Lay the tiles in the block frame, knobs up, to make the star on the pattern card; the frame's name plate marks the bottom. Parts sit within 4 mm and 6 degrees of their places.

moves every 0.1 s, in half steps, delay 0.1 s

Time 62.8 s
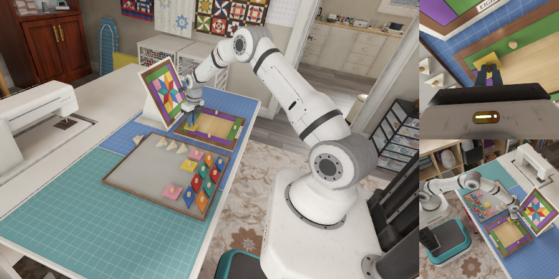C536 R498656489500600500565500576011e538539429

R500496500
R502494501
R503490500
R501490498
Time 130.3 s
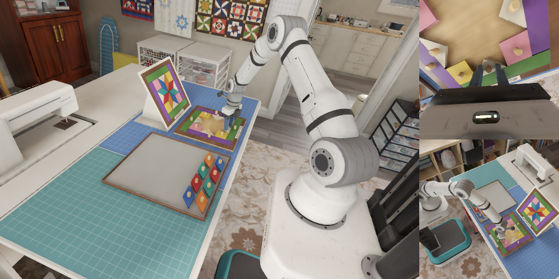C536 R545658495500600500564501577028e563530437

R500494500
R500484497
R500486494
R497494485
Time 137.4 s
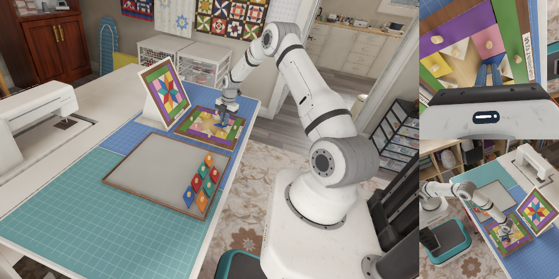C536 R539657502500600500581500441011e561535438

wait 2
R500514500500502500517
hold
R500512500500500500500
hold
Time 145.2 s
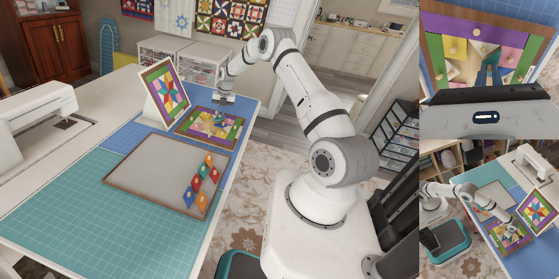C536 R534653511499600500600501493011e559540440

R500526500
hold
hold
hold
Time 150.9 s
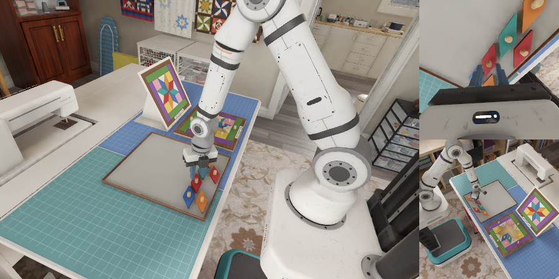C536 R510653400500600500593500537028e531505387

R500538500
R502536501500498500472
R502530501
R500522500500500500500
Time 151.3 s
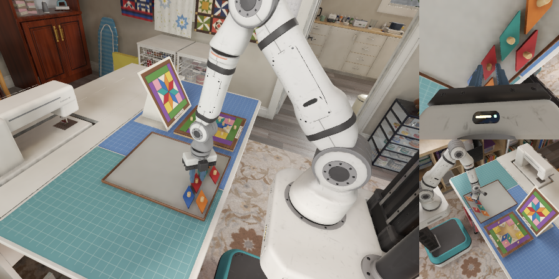C536 R510658400500600500593500538028e527509390

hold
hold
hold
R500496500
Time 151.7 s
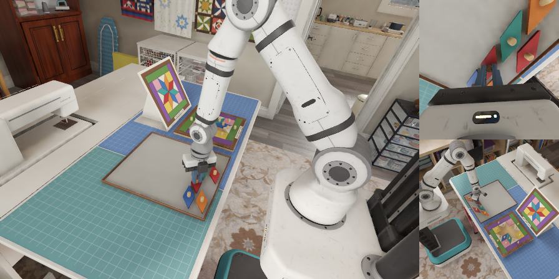C536 R510659400500600500593500538011e526510390

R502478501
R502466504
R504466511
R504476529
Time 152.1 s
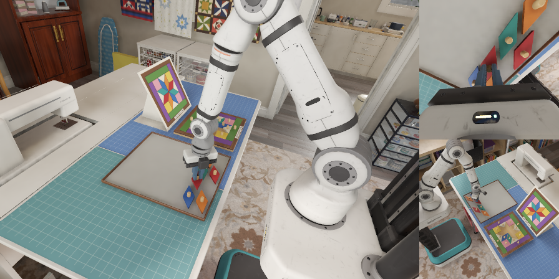C536 R510653400500600500593500538011e531505388

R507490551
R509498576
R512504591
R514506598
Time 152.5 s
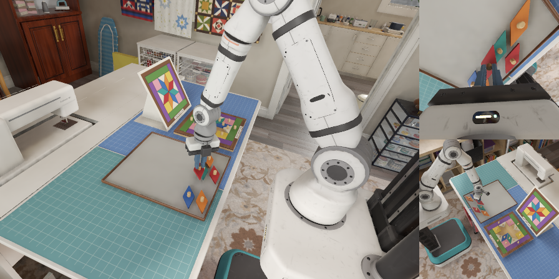C536 R511647411500600499593500538012e537502392

R514506601
R514506601
R514508601
R513510603
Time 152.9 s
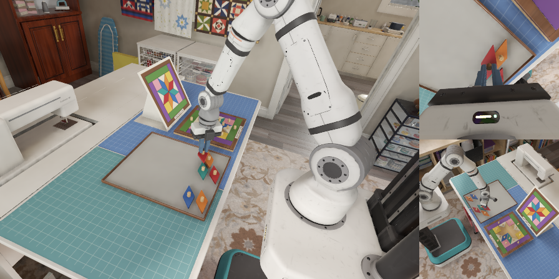C536 R514646432500600499593501538011e543505402

R514510601
R514510601
R514512601
R513512603
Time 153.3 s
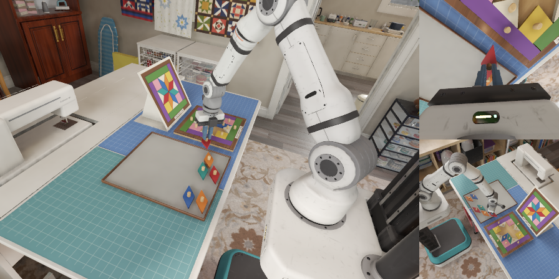C536 R517646454500600499593501538011e547510413

R511512601
R512512600
R514514601
R514514601503500500500
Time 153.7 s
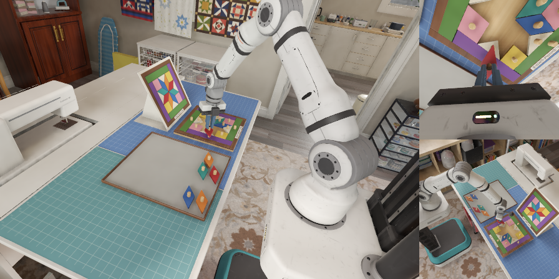C536 R520646476500600499593501538011e550519423

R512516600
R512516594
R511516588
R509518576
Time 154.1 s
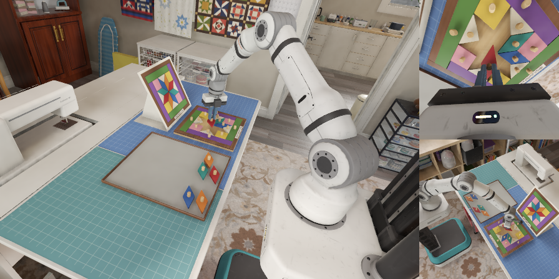C536 R522647498500600500593500538011e553530432

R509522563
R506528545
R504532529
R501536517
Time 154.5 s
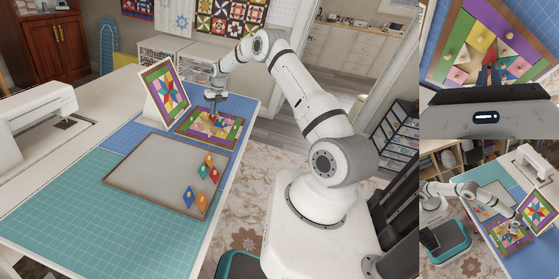C536 R524649512500600500593500538000e554542439

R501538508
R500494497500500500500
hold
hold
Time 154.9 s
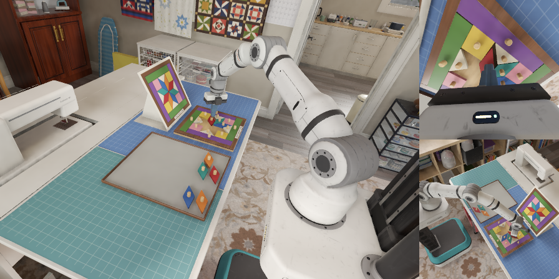C536 R525652514500600500593500538000e554545440

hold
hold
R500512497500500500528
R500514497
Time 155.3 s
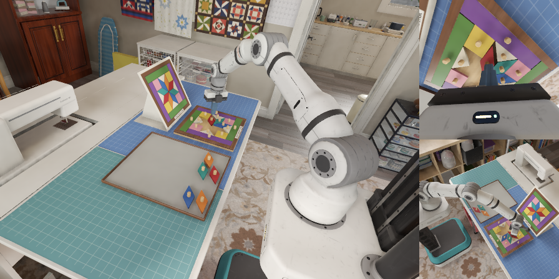C536 R524650513500600500593500538000e554543440

R497520495
R495522493
R497520495
R498518496
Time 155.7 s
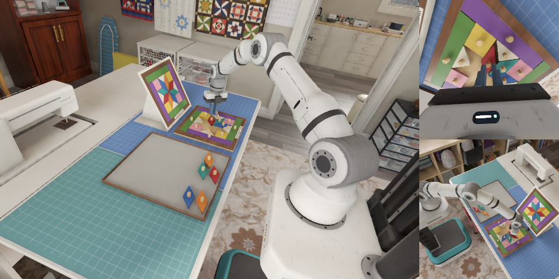C536 R524651512500600500593500538016e554544440

hold
hold
hold
R500522500
R500532500
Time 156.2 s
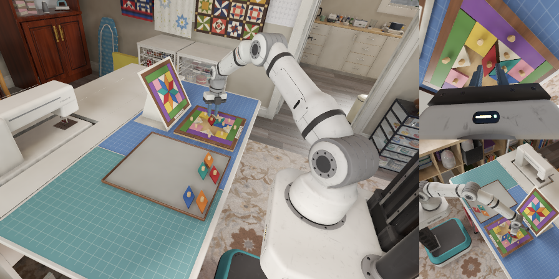C536 R524652512500600500593500538028e554544439

R500538500501500498500
R502536501501500498472
R500530500
R500520500
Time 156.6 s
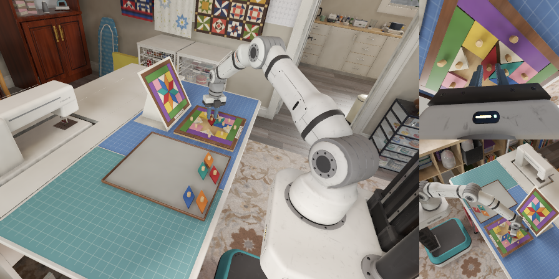C536 R524657512500600500593500538028e553547440

R500514500
hold
hold
hold
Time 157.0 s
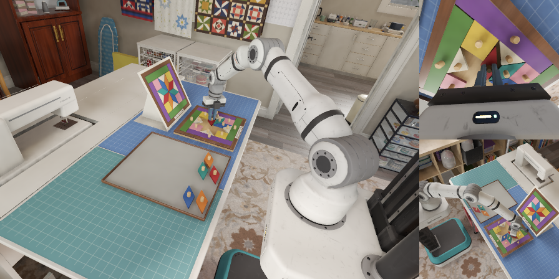C536 R524658512500600500593500538011e553548441

R500510500
R500508500
R500504500
R500502500
R500500500
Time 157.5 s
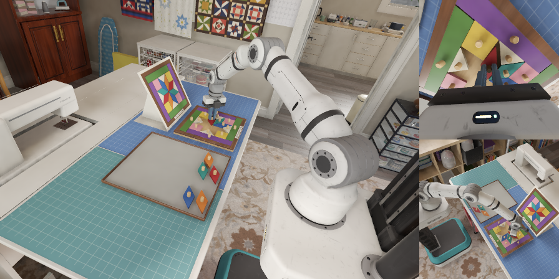C536 R524657512500600500593500538011e553547440

R502500501
R505504510500494500500
R507510516500490500500
R505512512
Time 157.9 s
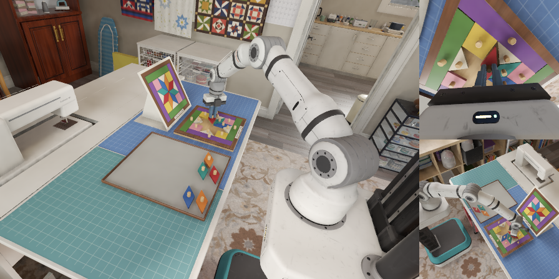C536 R524655513500600500591500541011e553546440

hold
hold
hold
hold
R500514500
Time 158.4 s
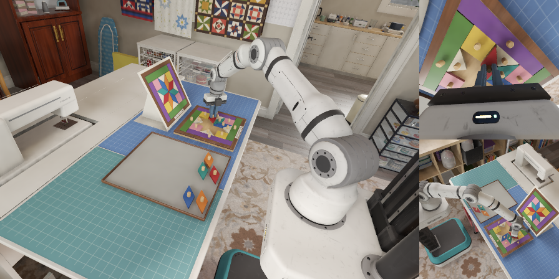C536 R525655514500600500591500542011e554548441

R500516500500502500500
R500518500
R500520500
R500522503
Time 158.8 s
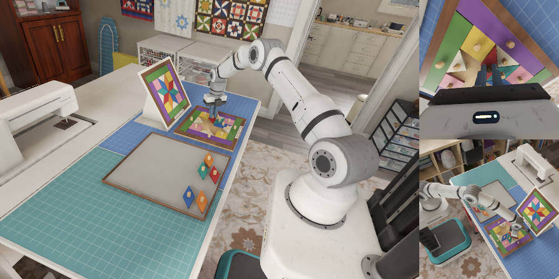C536 R524656514500600500591500541011e554548441

R502522504
R503518503
R502516501
hold
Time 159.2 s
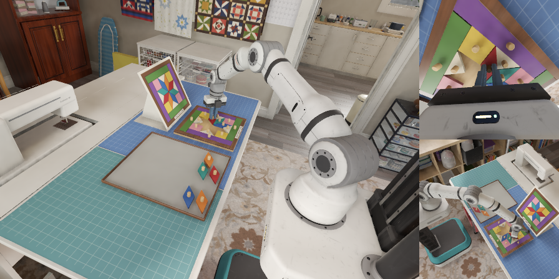C536 R525658515500600500591500541011e554550442

hold
R500512500500498500517
hold
hold
hold
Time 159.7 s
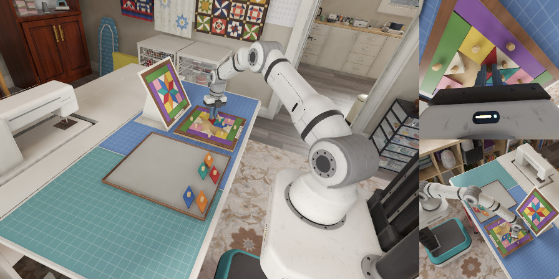C536 R525658515500600500591500542015e554550442

R500512500
hold
R500510500
R500498500
R500486497
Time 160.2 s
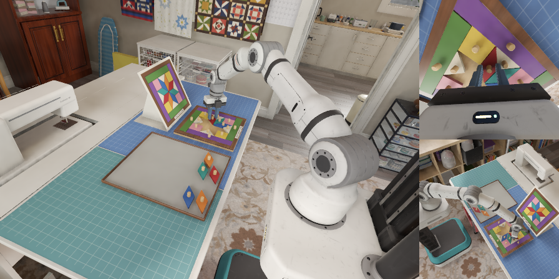C536 R525658515500600500591500542028e554550442

R500484494
R500490487
R497496469
R495500444
